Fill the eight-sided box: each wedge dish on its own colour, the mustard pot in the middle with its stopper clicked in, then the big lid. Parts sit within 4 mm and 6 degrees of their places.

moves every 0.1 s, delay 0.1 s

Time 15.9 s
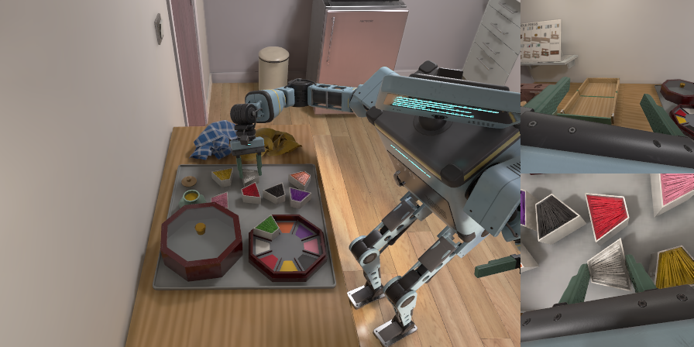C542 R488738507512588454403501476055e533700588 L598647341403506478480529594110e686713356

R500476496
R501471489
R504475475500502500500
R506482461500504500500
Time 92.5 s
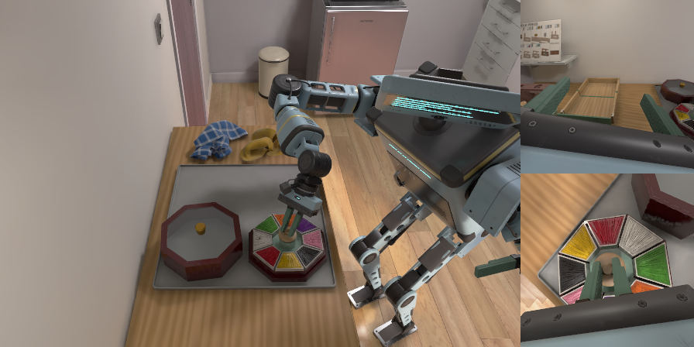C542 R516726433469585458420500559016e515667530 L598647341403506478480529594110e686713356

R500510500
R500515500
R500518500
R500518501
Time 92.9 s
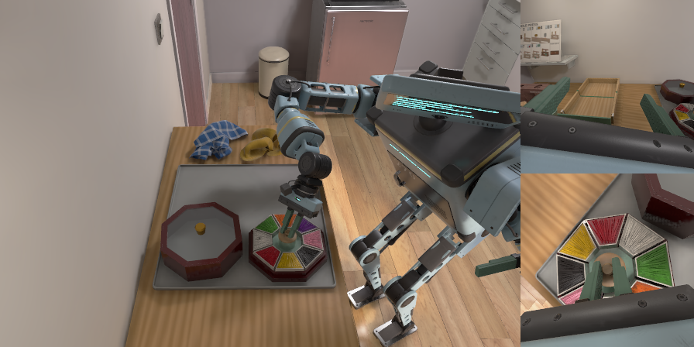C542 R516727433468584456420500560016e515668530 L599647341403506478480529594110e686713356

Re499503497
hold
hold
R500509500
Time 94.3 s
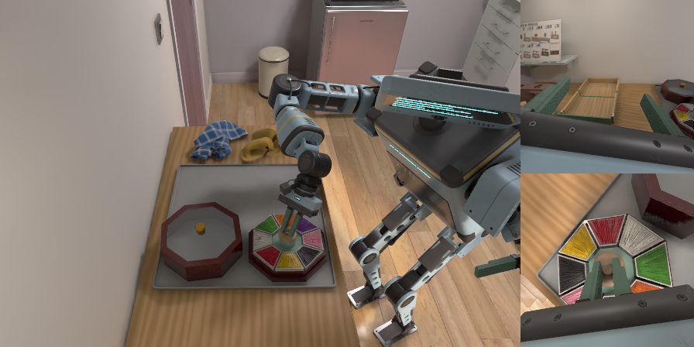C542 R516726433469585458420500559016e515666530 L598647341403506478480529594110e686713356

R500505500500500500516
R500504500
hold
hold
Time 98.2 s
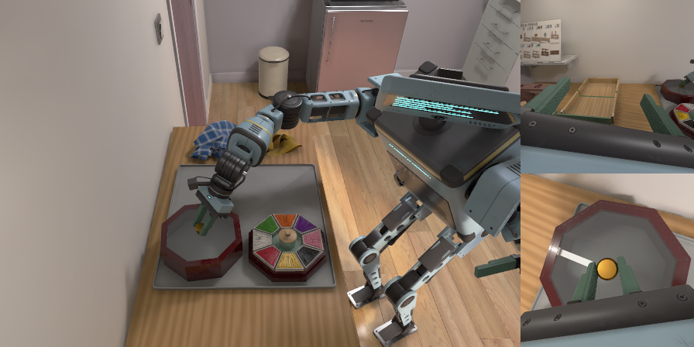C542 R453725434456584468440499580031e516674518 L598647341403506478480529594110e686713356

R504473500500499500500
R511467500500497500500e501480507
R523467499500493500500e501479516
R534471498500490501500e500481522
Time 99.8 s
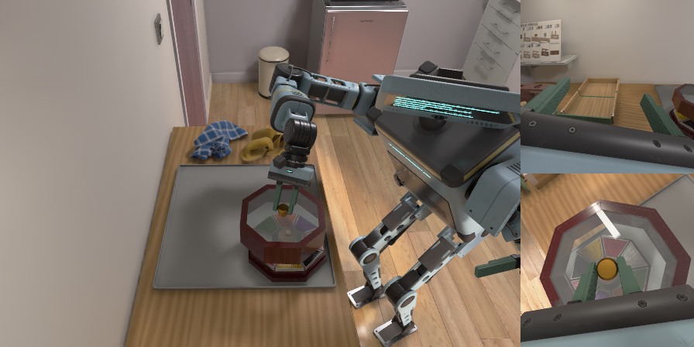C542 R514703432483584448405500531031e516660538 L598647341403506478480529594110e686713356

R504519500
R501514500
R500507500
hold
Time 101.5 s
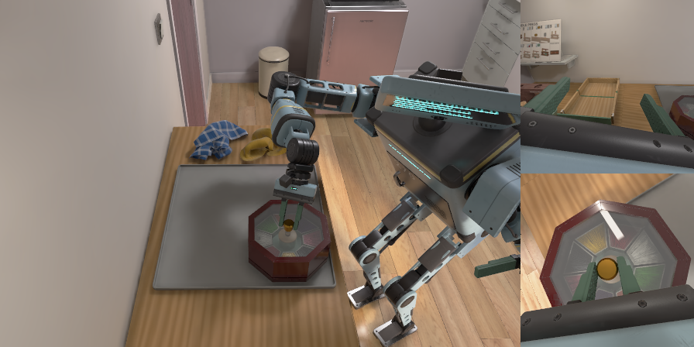C542 R517719433485584448404500528031e514668538 L598647340403506478480529594110e686713356

hold
hold
R500500500500500500529
hold
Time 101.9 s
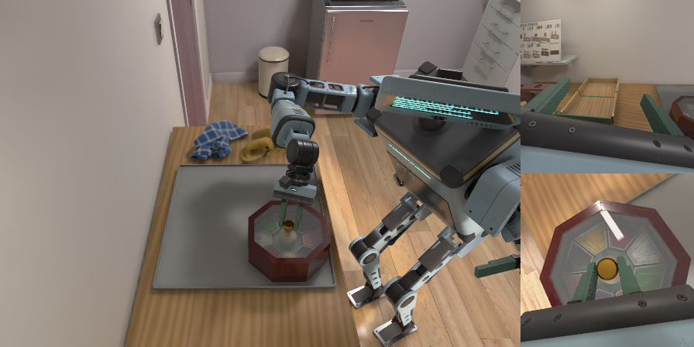C542 R517720433485584448404500528031e514668538 L598647340403506478480529594110e686713356

hold
hold
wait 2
R501498502
R501494504
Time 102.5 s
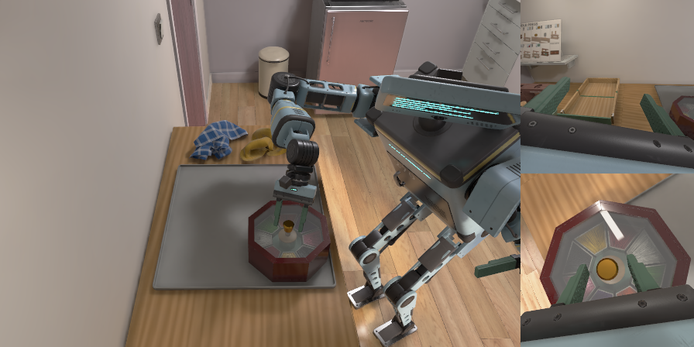C542 R517719433485584448404500528060e514668538 L598647341403506478480529594110e686713356

R502487507
R504480511
R504472513500500500530e504484511
R504466512e505481510
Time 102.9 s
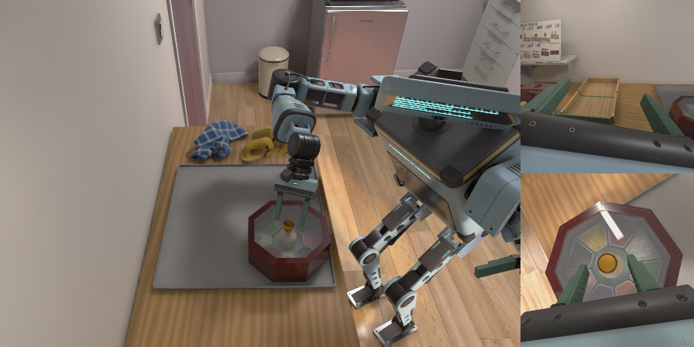C542 R518714436485584448404500528060e515666541 L598647340403506478480529594110e686713356

R503462510e505482509
R503461509e506481507
R502465507
R502474505
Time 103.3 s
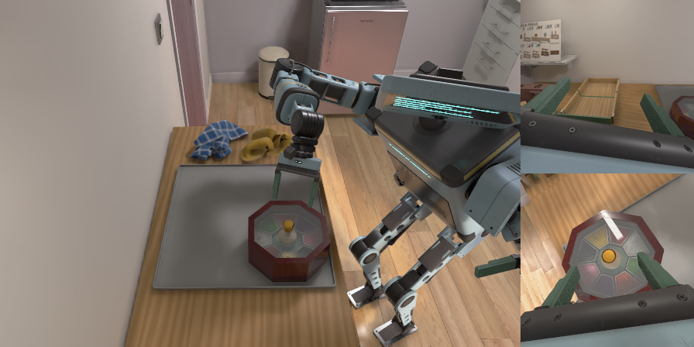C542 R519699440485584448404500528090e517658545 L598647340403506478480529594110e686713356

R501485503
hold
hold
hold
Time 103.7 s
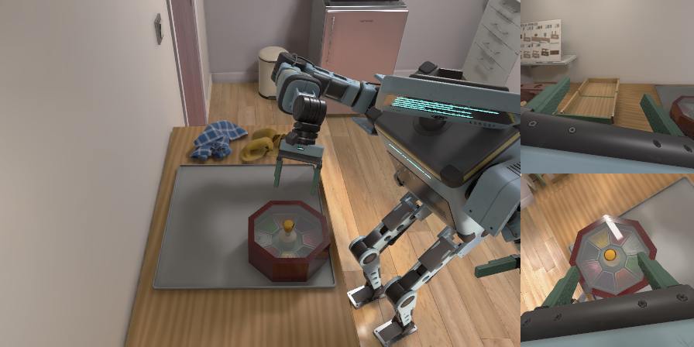C542 R519691442485584448404500528090e518655546 L598647341403506478480529594110e686713356

R500500500
hold
hold
hold
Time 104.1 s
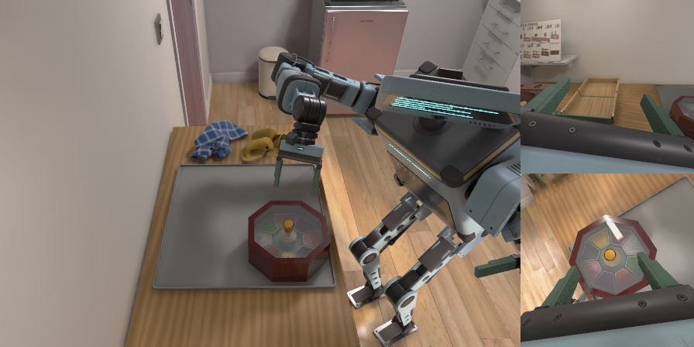C542 R519691442485584448404500528090e518655546 L598647341403506478480529594110e686713356

hold
hold
hold
hold
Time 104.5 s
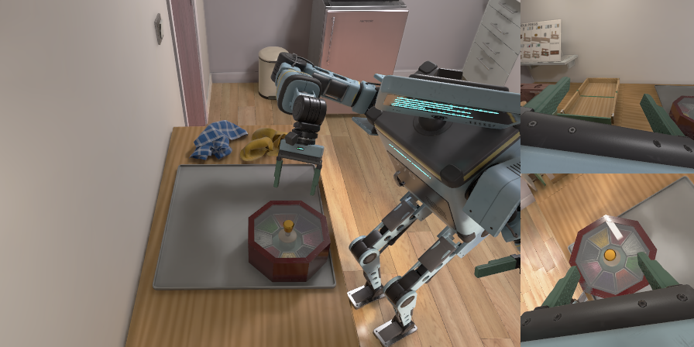C542 R519691442485584448404500528090e518655546 L598647341403506478480529594110e686713356

done
